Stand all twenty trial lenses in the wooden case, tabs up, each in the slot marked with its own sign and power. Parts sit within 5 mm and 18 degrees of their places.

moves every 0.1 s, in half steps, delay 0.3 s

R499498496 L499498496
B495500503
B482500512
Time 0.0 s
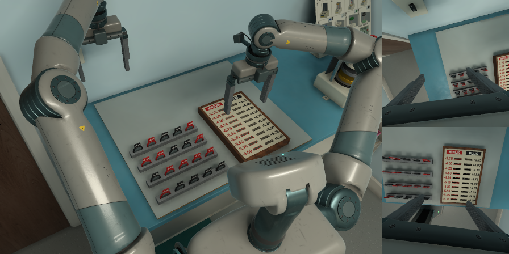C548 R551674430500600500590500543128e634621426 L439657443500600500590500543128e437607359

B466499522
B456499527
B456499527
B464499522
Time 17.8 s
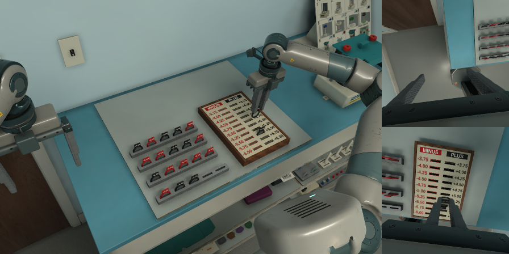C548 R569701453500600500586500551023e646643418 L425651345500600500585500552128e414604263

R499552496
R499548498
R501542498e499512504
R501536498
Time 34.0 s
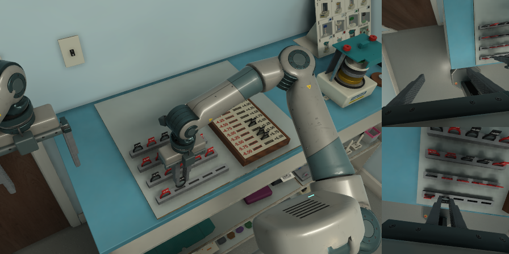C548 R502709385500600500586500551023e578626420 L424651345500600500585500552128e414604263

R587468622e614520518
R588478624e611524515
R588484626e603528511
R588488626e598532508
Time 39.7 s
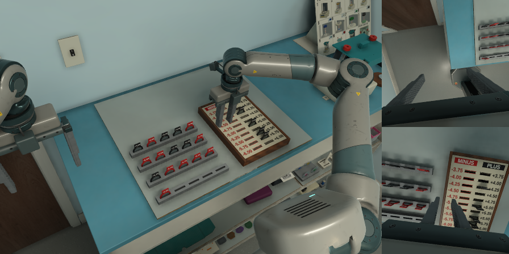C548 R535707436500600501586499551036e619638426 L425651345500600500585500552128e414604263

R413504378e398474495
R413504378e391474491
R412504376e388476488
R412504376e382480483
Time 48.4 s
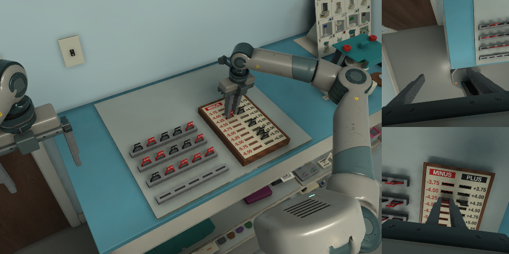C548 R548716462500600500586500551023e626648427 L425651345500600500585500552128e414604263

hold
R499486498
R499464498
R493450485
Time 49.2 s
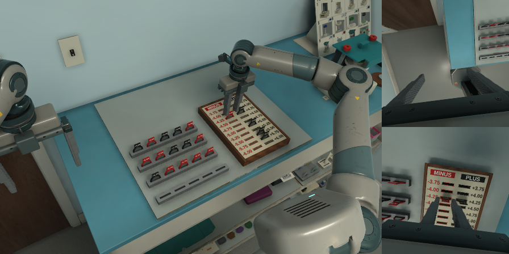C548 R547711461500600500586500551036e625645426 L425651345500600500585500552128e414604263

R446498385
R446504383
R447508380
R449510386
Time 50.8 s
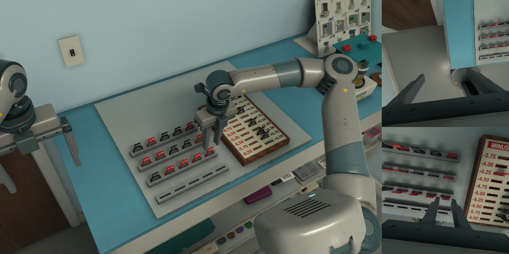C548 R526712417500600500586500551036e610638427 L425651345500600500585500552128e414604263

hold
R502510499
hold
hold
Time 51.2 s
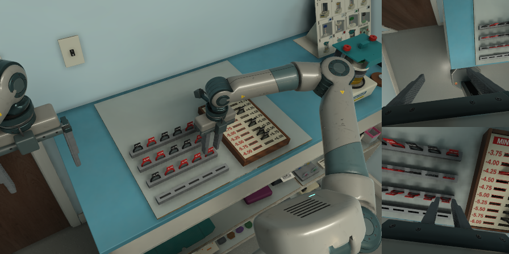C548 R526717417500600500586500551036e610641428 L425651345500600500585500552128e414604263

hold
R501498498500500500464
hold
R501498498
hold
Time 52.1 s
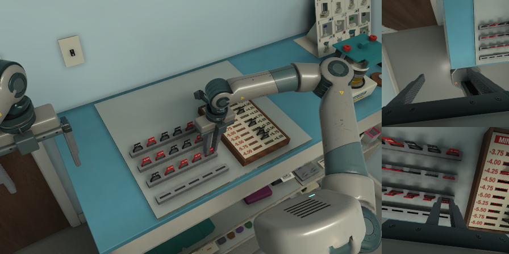C548 R526717417500600500586500551023e610641428 L425651345500600500585500552128e414604263

R556428546
R579436568
R594450584e585504485
R605462592e588510482
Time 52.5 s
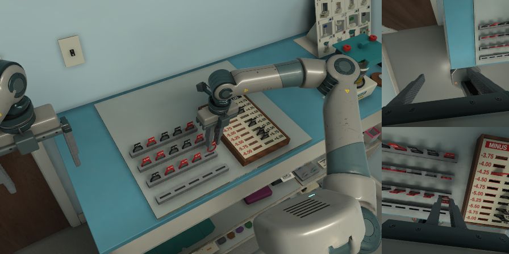C548 R529708420500600500586500551023e615637426 L424651345500600500585500552128e414604263

R602472590e580514482
R596482584e571520485
R582492569e555518488
R564498554
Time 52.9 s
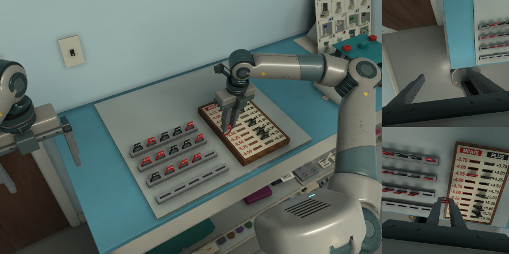C548 R547701436499600499586501551023e630639423 L425651345500600500585500552128e414604263

R545502537
hold
R511500507
hold
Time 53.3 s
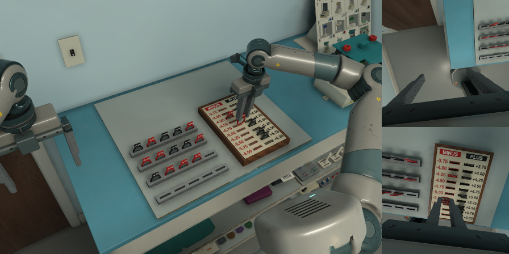C548 R556700444499600500586501551023e638641421 L425651345500600500585500552128e414604263

hold
hold
R500522500
R500544500
R500556500
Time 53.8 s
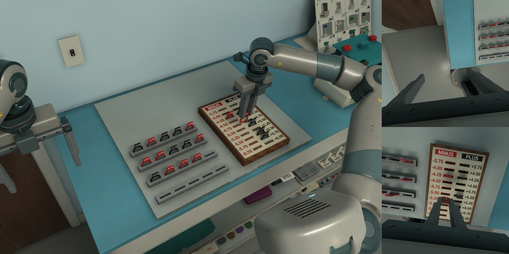C548 R558700446500600500586500551023e639642421 L425651345500600500585500552128e414604263

R500554500
R499546498
R501542498
R501536498
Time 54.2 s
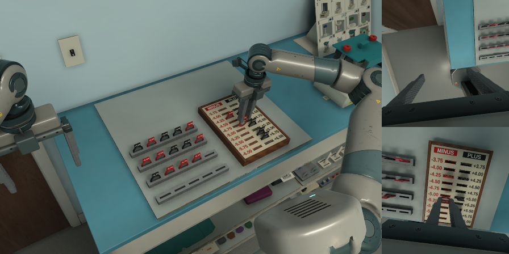C548 R557708446500600500586500551023e639645422 L425651345500600500585500552128e414604263

R501530498
R499520498
hold
hold
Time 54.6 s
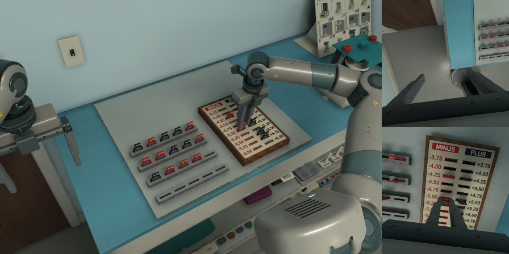C548 R557714446500600500586500551023e639648422 L425651345500600500585500552128e414604263

hold
R501498498500500500513
hold
hold
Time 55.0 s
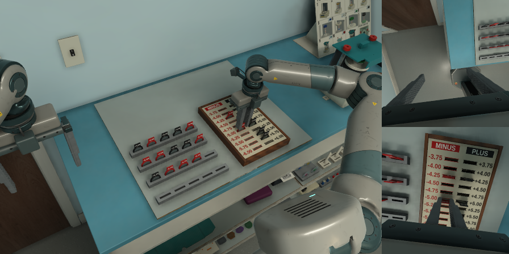C548 R557716446500600500586500551023e639649422 L425651345500600500585500552128e414604263

hold
R501494498
R501474498e495482497
R496454495
R474448476
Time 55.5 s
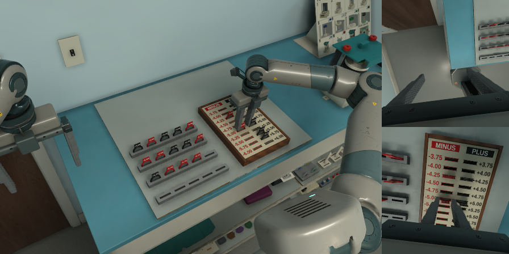C548 R557716446500600500586500551036e639649422 L425651345500600500585500552128e414604263

R449454455
R421470432
R402484419e415468517
R393496409
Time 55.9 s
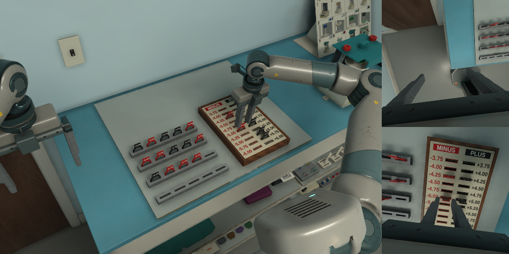C548 R556710444500600500586500551036e637645422 L425651345500600500585500552128e414604263

R392500405
R392504405
R392508405e384478510
R401512413e391480506
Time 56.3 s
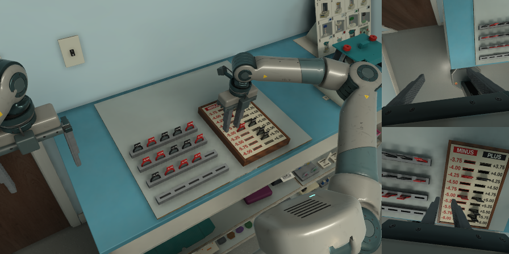C548 R540707432500600500586500551036e623640425 L425651345500600500585500552128e414604263

R412512422
R431510437
R448508453
R470506471
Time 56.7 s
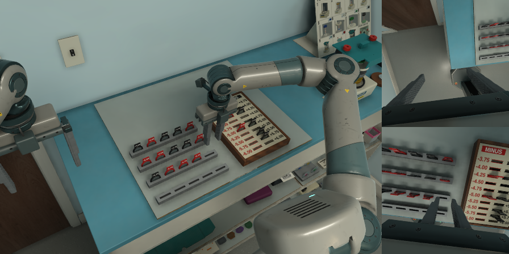C548 R521709416501600500586499551036e605636426 L424651345500600500585500552128e414604263

hold
R496500495
hold
hold
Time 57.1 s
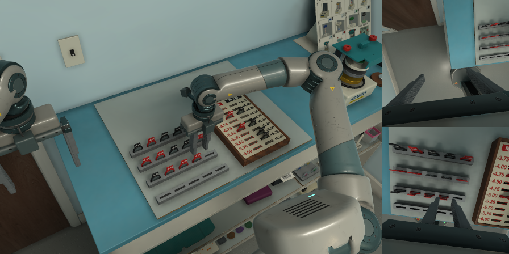C548 R515710411500600500586500551036e598636426 L424651345500600500585500552128e414604263

R501518498
R501536498
R502542499
R502536499
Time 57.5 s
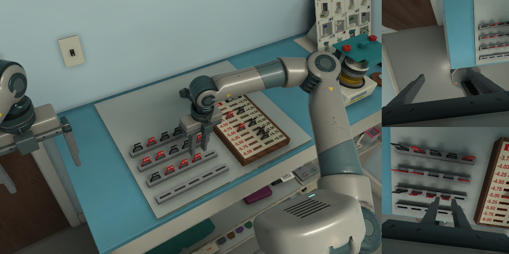C548 R514711410500600500586500551036e597636427 L424651345500600500585500552128e414604263

R502522499
hold
hold
hold
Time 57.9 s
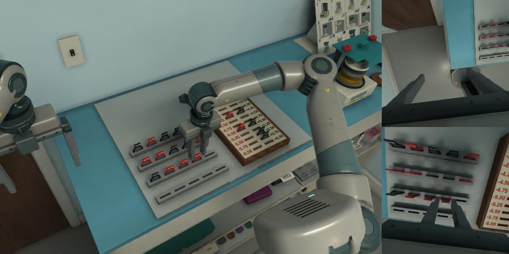C548 R514717411500600500586500551036e597640428 L424651345500600500585500552128e414604263

R502498499500500500464
hold
hold
hold
R502496499
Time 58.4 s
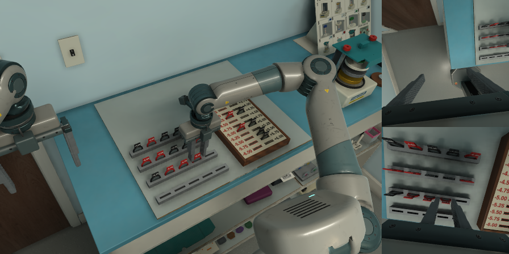C548 R514718410500600500586500551023e597640428 L424651345500600500585500552128e414604263

R504476499
R506452500e505470490
R524432511e528466489
R548426527e555470490
R577432548e583484492
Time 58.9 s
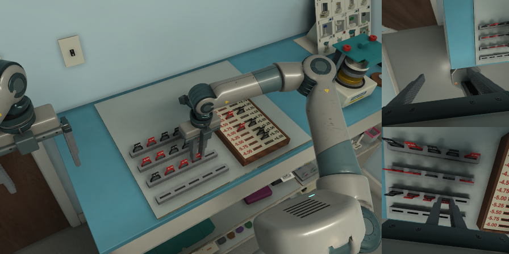C548 R514716411500600500586500551023e597638427 L424651345500600500585500552128e414604263

R601444564e604496492
R616458574e616508490
R624468578e619518487
R626478579e616524484
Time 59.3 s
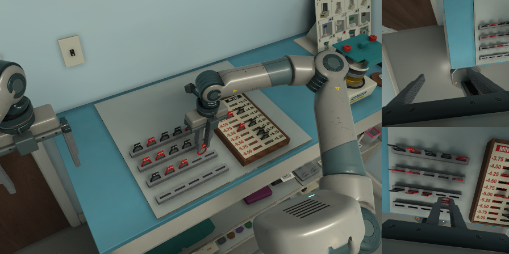C548 R522705415500600500586500551023e609634426 L424651345500600500585500552128e414604263

R626484579e611528481
R618492573e599530481
R605498564e582528481
R583502552
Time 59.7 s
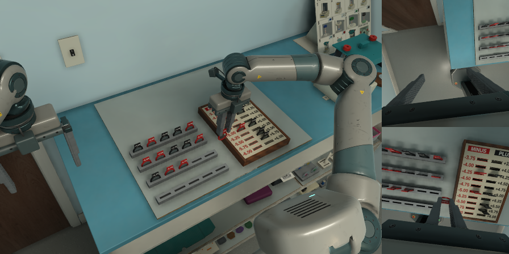C548 R541700428499600499586501551023e629638423 L425651345500600500585500552128e414604263

R562504538
R538502522
hold
hold
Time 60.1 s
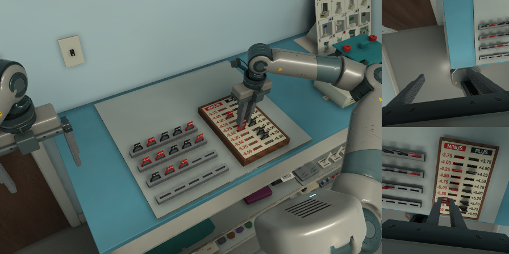C548 R557700438499600499586501551023e641642420 L425651345500600500585500552128e414604263

R502498499
hold
hold
R500522500
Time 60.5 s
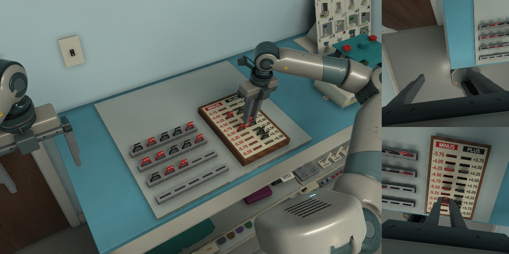C548 R561700440500600500586500551023e643643419 L425651345500600500585500552128e414604263

R500544500
R500556500
R499554498
R499546498
R501540498
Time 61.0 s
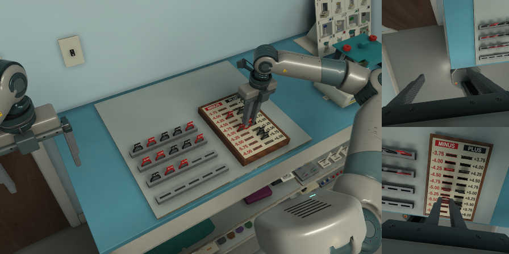C548 R561706441500600500586500551023e643645420 L425651345500600500585500552128e414604263

R501536498e499510502
R501530498
R501520498
hold
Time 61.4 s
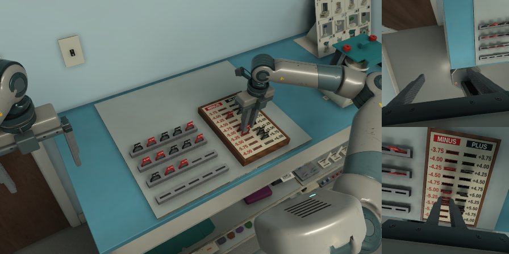C548 R560713441500600500586500551023e643648421 L425651345500600500585500552128e414604263

hold
hold
hold
R499498498500500500513
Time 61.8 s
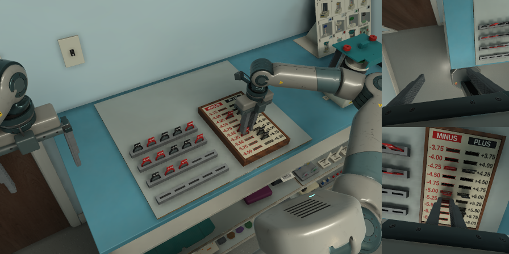C548 R561716441500600500586500551023e643649421 L425651345500600500585500552128e414604263

hold
hold
hold
R501486498
R501464498
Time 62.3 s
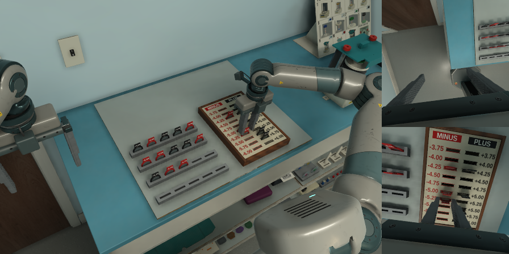C548 R560716441500600500586500551036e643649421 L425651345500600500585500552128e414604263

R486450488
R458450471
R426462449
R401476434e411464523
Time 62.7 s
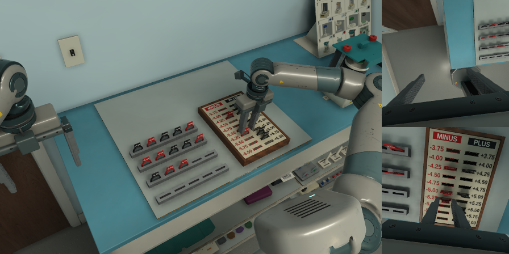C548 R560713441500600500586500551036e643647421 L425651345500600500585500552128e414604263

R385488424e394462524
R380496419e383462521
R379500417
R379504417
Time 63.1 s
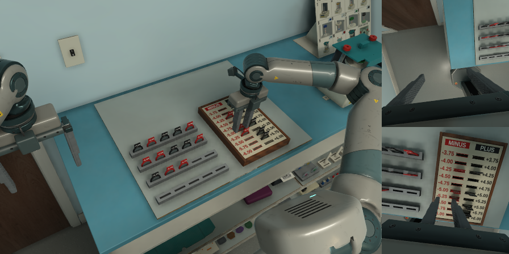C548 R546707432500600500586500551036e631642424 L425651345500600500585500552128e414604263

R379506417
R379508417e365482503
R384510420e370484498
R394510427e381488492
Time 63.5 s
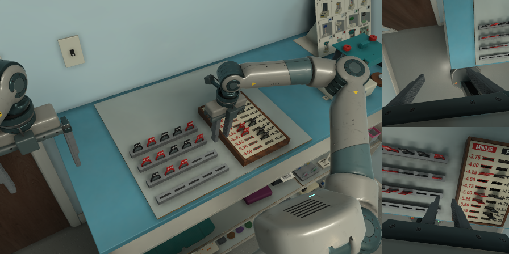C548 R529708421501600500586499551036e611637426 L425651345500600500585500552128e414604263

R411510439
R432508454
R455506468
hold
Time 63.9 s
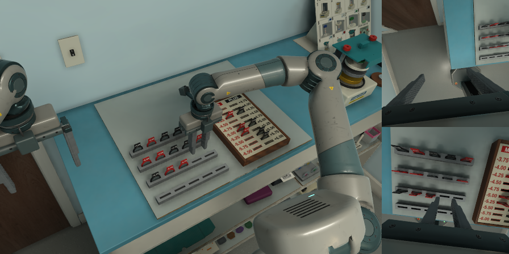C548 R510709409501600500586499551036e591634426 L424651345500600500585500552128e414604263

hold
R499498496
hold
hold
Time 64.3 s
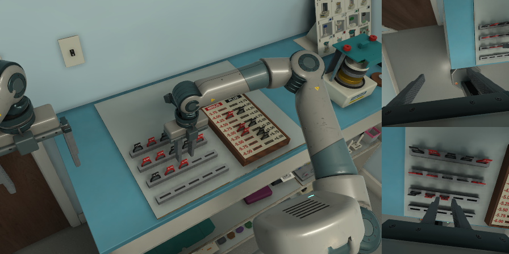C548 R503711404500600500586500551036e585634425 L424651345500600500585500552128e414604263

hold
hold
hold
R504498501
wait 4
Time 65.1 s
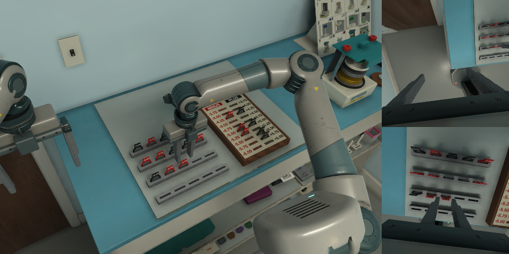C548 R503710404500600500586500551036e585635425 L424651345500600500585500552128e414604263

R504518499
R504536499
R504544499
R504536499
R503524497
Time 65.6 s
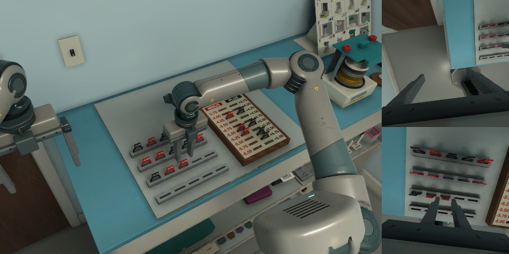C548 R503712404500600500586500551036e585636425 L424651345500600500585500552128e414604263

hold
hold
hold
R502498499500500500464
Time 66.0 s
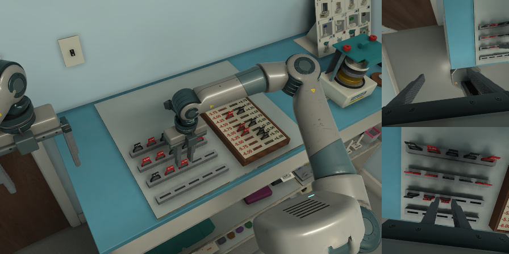C548 R503718404500600500586500551036e584639426 L424651345500600500585500552128e414604263

hold
hold
hold
R502494499
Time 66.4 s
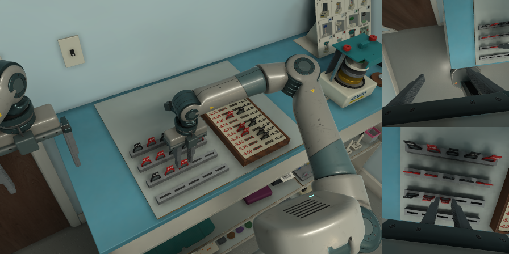C548 R503718404500600500586500551023e584639426 L424651345500600500585500552128e414604263

R502476499e501484496
R505454503
R522438516
R542436535
R565442556
